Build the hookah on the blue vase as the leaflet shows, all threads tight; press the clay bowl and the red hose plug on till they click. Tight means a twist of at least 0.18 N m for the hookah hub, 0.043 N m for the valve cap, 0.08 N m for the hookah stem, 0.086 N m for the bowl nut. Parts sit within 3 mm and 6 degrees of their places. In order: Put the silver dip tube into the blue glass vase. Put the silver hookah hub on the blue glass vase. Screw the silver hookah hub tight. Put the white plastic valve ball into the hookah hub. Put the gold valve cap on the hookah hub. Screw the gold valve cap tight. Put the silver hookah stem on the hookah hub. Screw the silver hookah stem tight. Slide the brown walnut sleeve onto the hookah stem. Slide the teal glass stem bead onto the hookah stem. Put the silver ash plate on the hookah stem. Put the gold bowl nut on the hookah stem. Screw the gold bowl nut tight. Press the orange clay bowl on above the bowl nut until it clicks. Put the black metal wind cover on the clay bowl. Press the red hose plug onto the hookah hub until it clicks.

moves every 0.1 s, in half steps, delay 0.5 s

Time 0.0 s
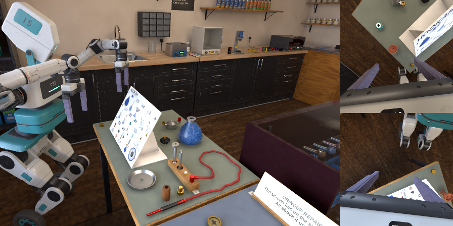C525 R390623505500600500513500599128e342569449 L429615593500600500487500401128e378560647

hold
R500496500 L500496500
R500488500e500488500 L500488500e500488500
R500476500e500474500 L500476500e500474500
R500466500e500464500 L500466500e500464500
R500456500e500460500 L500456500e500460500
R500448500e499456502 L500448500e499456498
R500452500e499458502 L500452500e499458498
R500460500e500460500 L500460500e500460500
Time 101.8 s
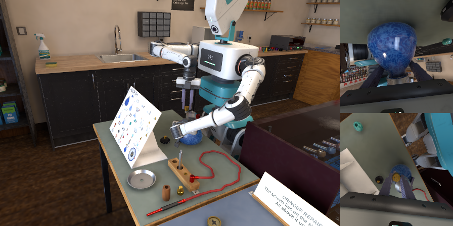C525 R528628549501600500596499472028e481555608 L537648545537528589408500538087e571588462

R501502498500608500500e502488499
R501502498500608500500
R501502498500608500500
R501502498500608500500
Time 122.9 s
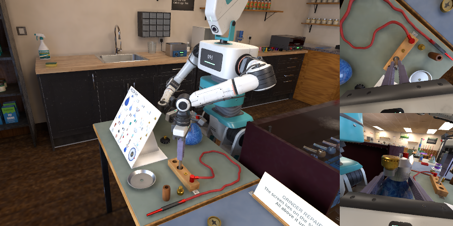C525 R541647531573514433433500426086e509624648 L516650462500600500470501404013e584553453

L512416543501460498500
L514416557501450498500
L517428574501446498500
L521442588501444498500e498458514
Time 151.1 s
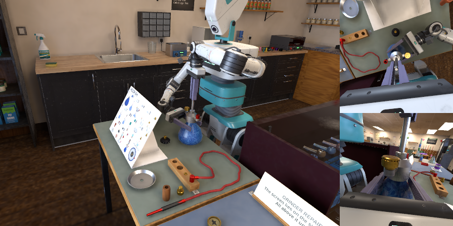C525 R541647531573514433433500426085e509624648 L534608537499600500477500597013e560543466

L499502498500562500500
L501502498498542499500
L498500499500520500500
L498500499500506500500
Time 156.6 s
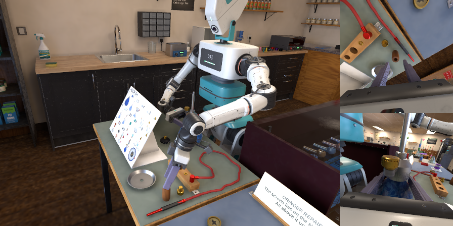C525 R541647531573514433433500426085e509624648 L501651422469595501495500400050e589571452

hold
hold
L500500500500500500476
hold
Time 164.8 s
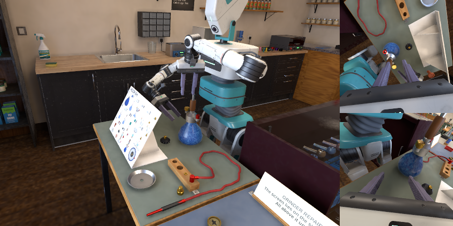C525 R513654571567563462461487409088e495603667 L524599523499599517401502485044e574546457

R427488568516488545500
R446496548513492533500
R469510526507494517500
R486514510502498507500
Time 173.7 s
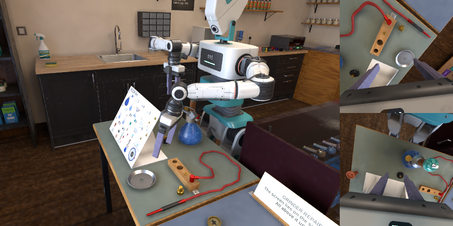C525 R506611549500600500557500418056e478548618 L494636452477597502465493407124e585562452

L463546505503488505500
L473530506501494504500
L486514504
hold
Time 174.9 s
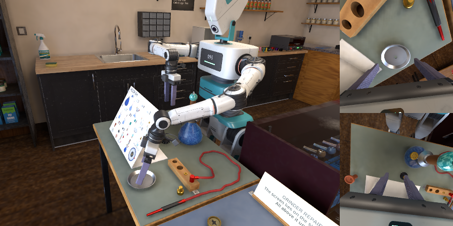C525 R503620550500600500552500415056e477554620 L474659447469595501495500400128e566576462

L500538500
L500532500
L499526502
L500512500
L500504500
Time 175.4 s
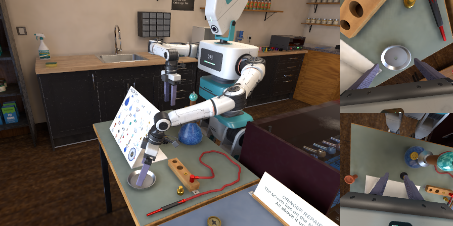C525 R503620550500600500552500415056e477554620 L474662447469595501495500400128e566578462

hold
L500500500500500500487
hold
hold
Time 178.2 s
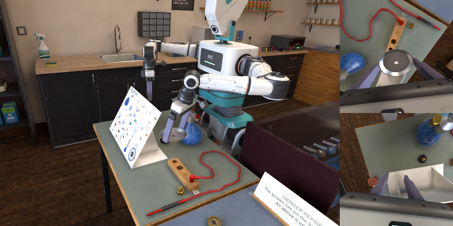C525 R473620566500600500516500401056e476556641 L509622469478597512445498417123e598560450

L533442590504534499500e480472504
L526448594504534499500
L520452598506532500500
L517454601506530502500
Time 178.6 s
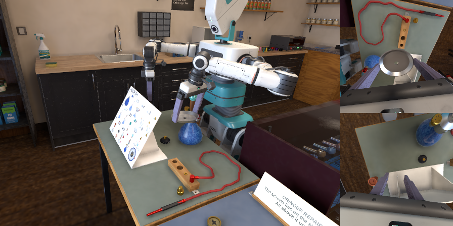C525 R473620566500600500516500401056e476556641 L521606482484597518426500432123e602556450

L515458601506530502500
L515466603506530502500
L515480601506530502500e444474520
L512510579506524502500
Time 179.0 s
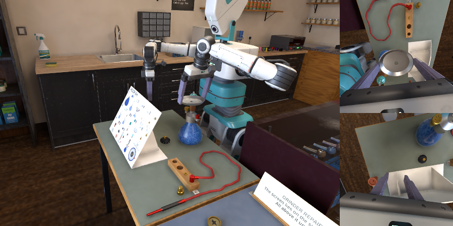C525 R473620566500600500516500401056e476556641 L528594501489597523412501452123e598550450

L508534555506516502500
L504540528
L501530509
L500516500500500500500
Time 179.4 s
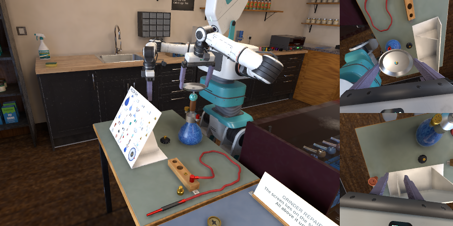C525 R473620566500600500516500401056e476556641 L532585524494596528403501474123e586544454

hold
hold
hold
L499508498
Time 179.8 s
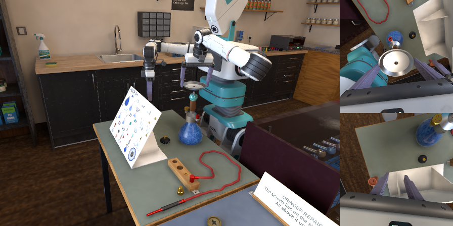C525 R473620566500600500516500401056e476556641 L534590537496595531401501487123e578544456

L499516498
L501522498
L500522500
L500520500
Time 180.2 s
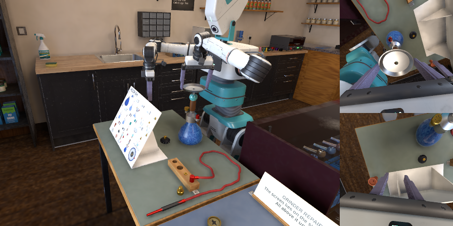C525 R473620566500600500516500401056e476556641 L534592537496595531401501487123e578546456

L500516500
L500510500
L500504500499500502500
hold
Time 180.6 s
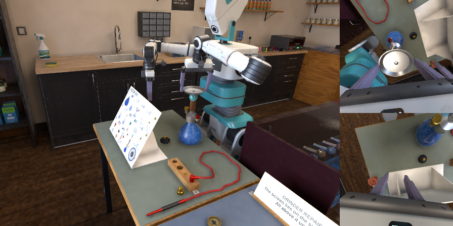C525 R473620566500600500516500401056e476556641 L534596536497595531401501487123e579547455

hold
L500502500500500500510
hold
hold
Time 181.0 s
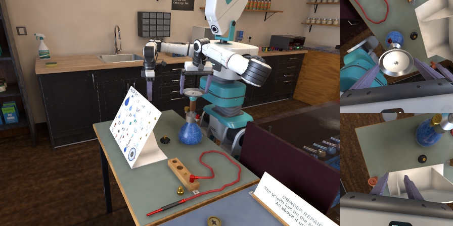C525 R473620566500600500516500401056e476556641 L534599537496595531401500487123e579549455

hold
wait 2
L501498498
L499484496
L497468489500500500460
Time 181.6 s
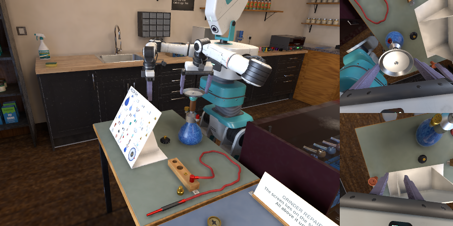C525 R473620566500600500516500401056e476556641 L534599537496595531401500487126e579549455

L493458467500500500460
L488456442501496498460e534488492
L486478416498482493500
L483508399495468490460
L482532394494458486460
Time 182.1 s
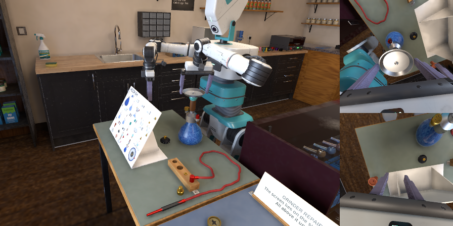C525 R473620566500600500516500401056e476556641 L534598536496595531401500487128e579549455

L481544398492452485460
L482552400490448484477
L484558403490446484500
L484560403491444487500
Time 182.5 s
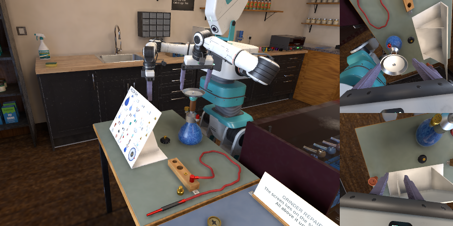C525 R473620566500600500516500401056e476556641 L532590524496595531402502481103e586547453

L483560405491444489500e518512497
L483560405491444489500e509510499
L483560405489444488500e502512499
L483562405490444491500e498512499
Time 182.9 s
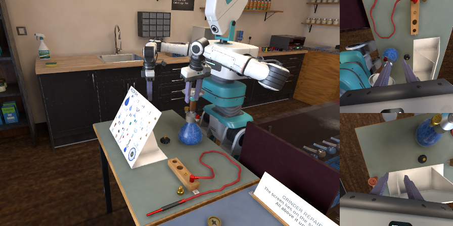C525 R473620566500600500516500401056e476556641 L528599501497597525415511448040e594552451

L483560405490444493500
L483560405490442493500
L481560406489442495500
L480562408489444496500
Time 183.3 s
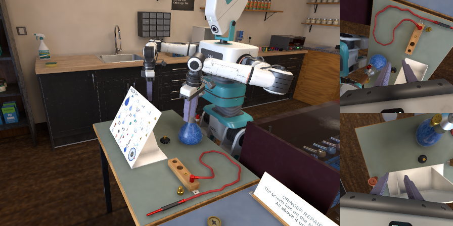C525 R473620566500600500516500401056e476556641 L524612480498598518446514417040e598555450

L482564409489446496500
L482570415490448497500
L484576424490454499500
L487578446492468500500
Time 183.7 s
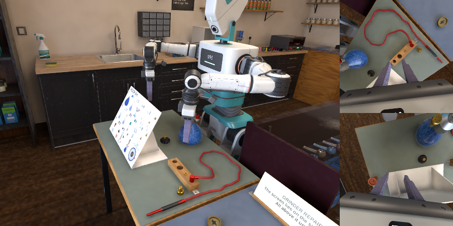C525 R473620566500600500516500401056e476556641 L521626459499599511488511401040e597558450

L491572468496480501500
L494556486498490501500
L497536497
L498516501
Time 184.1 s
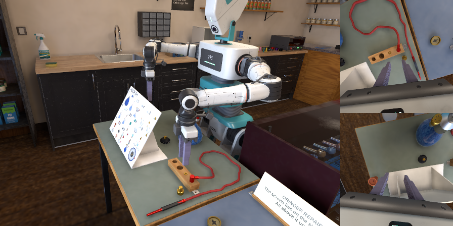C525 R473620566500600500516500401056e476556641 L517640439500600504530504405040e590563451

L498504499
hold
hold
L501512502
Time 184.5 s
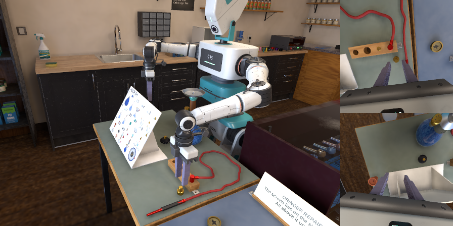C525 R473620566500600500516500401056e476556641 L516656430501600501546500411040e584569453

L501524502
L501532502
L500532500
L500530500
L499522502
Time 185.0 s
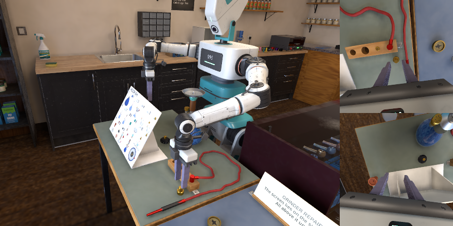C525 R473620566500600500516500401056e476556641 L516658430500600500546500411040e584570453

L500512500
hold
L500500500
L500500500499500502460
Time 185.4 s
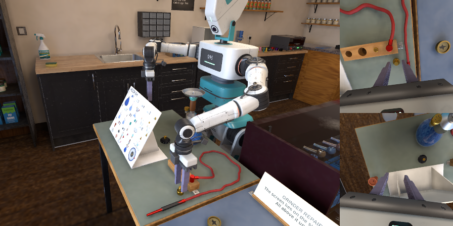C525 R473620566500600500516500401056e476556641 L516664430500600500546500411040e583573453

L500500500
hold
hold
hold
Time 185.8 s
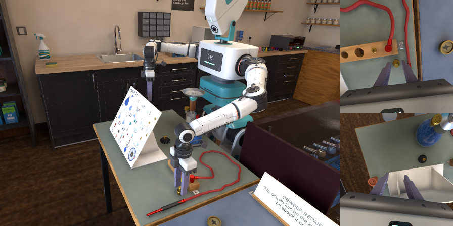C525 R473620566500600500516500401056e476556641 L516667430500600500546500411040e582574454

hold
hold
hold
L499484502
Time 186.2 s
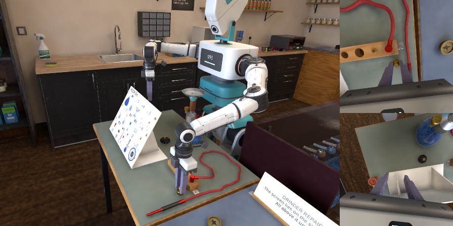C525 R473620566500600500516500401056e476556641 L516667430499600500546500411017e583574454

L498468506500502500500e504478495
L500452521500508500500
L500440542501516498500
L498434562501524498500
L496432576500530500500
L496432582500534500500
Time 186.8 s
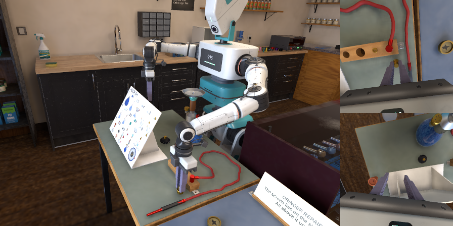C525 R473620566500600500516500401056e476556641 L516665431499600500546500411017e583574453

L495434584502534499500
L495436586502536499500
L494436588501536498500
L494436588501534498500
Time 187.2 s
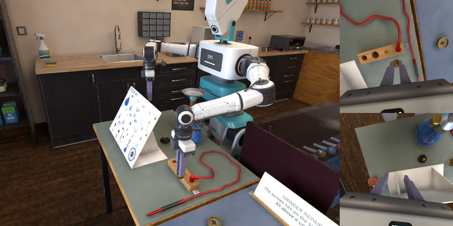C525 R473620566500600500516500401056e476556641 L515652441500600499533499405017e587567452

L495438584502534499500
L496444574502530501500e481470507
Re501494502 L498454562500524500500e477474508
L497466545501518498500
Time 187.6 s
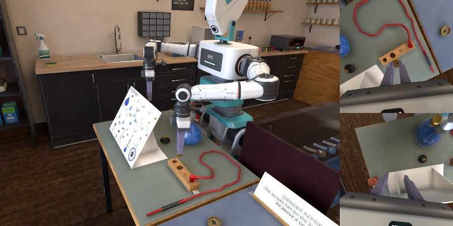C525 R473620566500600500516500401056e476556641 L514637460499600499506499400017e589562451

L498480529502512499500
L500492513
hold
L500498500
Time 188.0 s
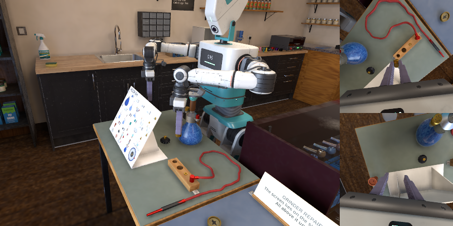C525 R473620566500600500516500401056e476556641 L513624477499600499482499402017e585556452

hold
B500500501
B497500510
B492500526
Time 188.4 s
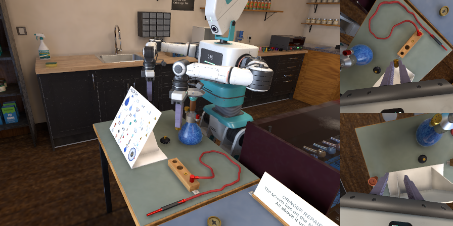C525 R473620566500600500516500401056e476555641 L513620483500600500475500403017e582554453

R502498499 B488500543
L504498499499500502500 B485499555
L502500499 B483499561
R500500500 B482499561
B484499554
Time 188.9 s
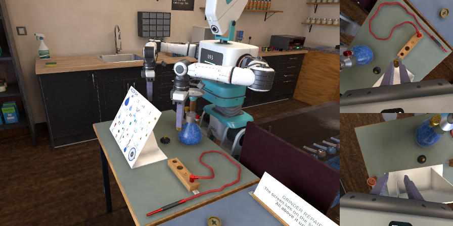C525 R474621564500600500518500402056e475555640 L516620482500600500477500403017e584554453

B488499542
B494500525
hold
R498502501 L496500501
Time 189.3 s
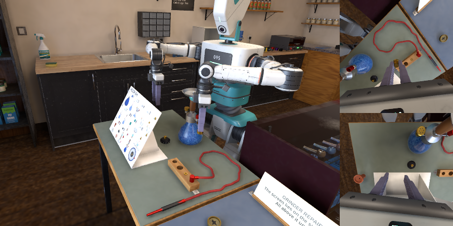C525 R485620548500600500535500406056e474555624 L541620474500600500494500400017e611554457

hold
hold
hold
hold
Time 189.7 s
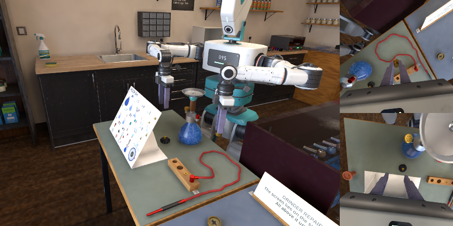C525 R495620539500600500545501411056e475555611 L558620471499600500505500400017e633554464

hold
R509508511500502492540 L496488511500492500500
R520516525501504482540 L493476523500482500500
R533522543502508467540 L486460538500470500500
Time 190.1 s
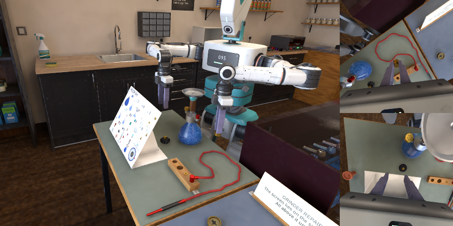C525 R494620539500600500545500410056e475555611 L557620471500600500505500400017e632554463

R543524557501512456540 L483448549500458500500
R554520571500518446540 L479436563500450500500
R563512582498524437540 L476428572500444500500
R562496586497528434532 L472428577500438500500
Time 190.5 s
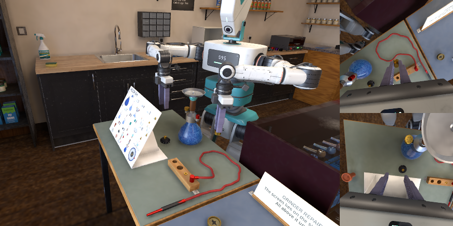C525 R495622541504600501544499410056e474556612 L556619473500600500509500400017e631553463

R557480582497530434500 L472432579502436499500
R549464571496536438500 L473438582502436499500e446446527
R543450559495540440500 L472444585500436500500e446442534
R537440536494544444500 L469454593499436502500e442448539
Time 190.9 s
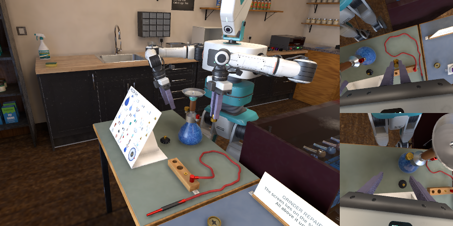C525 R506626554539592498530485406106e472564627 L552606485499600499541500409017e626548464

R532436512495548446500 L466466596502436501500e441454543
R528438475499548448500 L466482596502438501500
R522450442503548449500 L466496596502440501500
R500490425503542455500 L470508585500448500500
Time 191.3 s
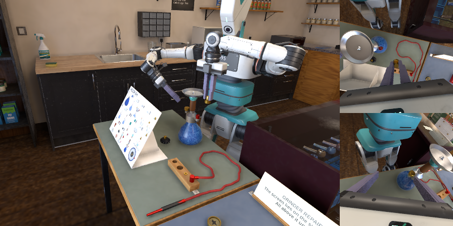C525 R518621571574564480495475403128e478571655 L546592503500600500579500438017e614537469

R477536426502534465500 L475514568500458500500
R468570440503520478500e476540455 L483520543501474502500
R473590458501510490500 L492522519501488502500
R480598471 L498514506
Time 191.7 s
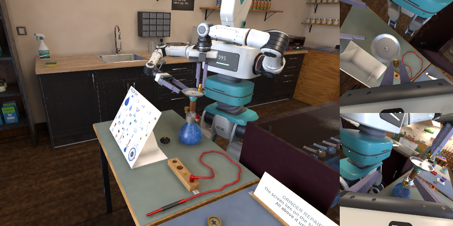C525 R524607570580531449452484414128e487568674 L539586524500600499598500481017e601526479

R489600482
R495588488502500501500
R501574490504500501500
R504554495
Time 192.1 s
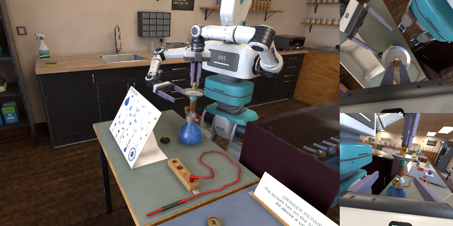C525 R520617556573514433433499426128e485574669 L534589537500600499600500508017e591523487

R503534497501498502500
R502516499
L501500498500498500500
R500500500
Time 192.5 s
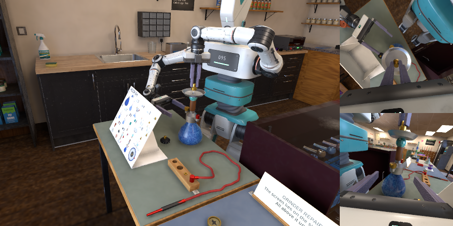C525 R518637552573514433432500426128e483585659 L534590537500600500600500508017e590523488

hold
R501500498
R509502490
R521502479e496502486
